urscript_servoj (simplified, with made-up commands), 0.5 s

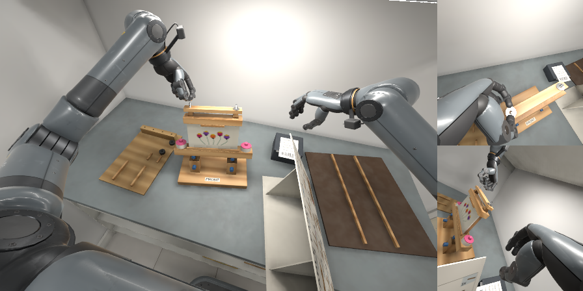R joints 41 52 -31 108 73 -57 -5, 624 -95 297, 15 21 -97, 58 77 26, 34, tips 17 22 123, 26 72 125, 6 73 125, -15 72 121. L joints 41 57 -15 98 81 -101 56, 574 259 329, -44 -47 -76, -83 -11 55, 6, tips 17 -30 108, 25 -59 108, 6 -45 65, -13 -42 58. Torso joints 693. Base. Head 17 49. Camera 125 23 685, 63 19 -75, 29 -96 0
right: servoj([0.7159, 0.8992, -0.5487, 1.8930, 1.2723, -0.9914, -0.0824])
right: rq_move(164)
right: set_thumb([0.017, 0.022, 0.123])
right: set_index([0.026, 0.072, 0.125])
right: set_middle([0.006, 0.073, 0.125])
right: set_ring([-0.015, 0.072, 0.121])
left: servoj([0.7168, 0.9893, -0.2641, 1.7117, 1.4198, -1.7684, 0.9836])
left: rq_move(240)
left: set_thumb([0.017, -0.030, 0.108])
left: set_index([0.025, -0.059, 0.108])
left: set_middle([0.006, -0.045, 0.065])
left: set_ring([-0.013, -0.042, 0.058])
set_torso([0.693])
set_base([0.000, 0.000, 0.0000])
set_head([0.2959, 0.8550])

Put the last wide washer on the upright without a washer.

right: set_thumb([0.017, 0.021, 0.123])
left: servoj([0.7273, 0.9715, -0.2630, 1.6659, 1.4532, -1.7868, 0.9850])
left: rq_move(255)
left: set_thumb([0.018, -0.034, 0.106])
left: set_index([0.025, -0.056, 0.108])
left: set_ring([-0.013, -0.042, 0.059])
set_base([0.000, 0.000, -0.0002])
